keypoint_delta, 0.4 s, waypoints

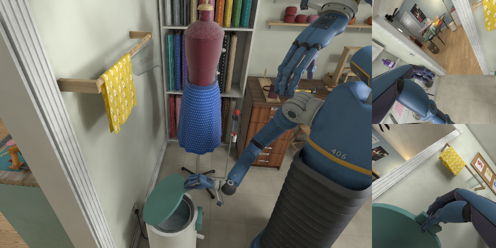R 9 1003 818, -88 47 11, -47 -88 6, 14, tips 15 17 145, 23 46 141, 6 48 141, -10 46 138. L 270 220 494, 0 100 0, 78 0 62, 116, tips 15 27 139, 23 -111 142, 6 -111 142, -11 -111 137. Camera 1755, 0 57 82, 100 0 0

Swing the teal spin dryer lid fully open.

R410418511514515499523544498t500509500i499495498m500499499r500496498 L500500500
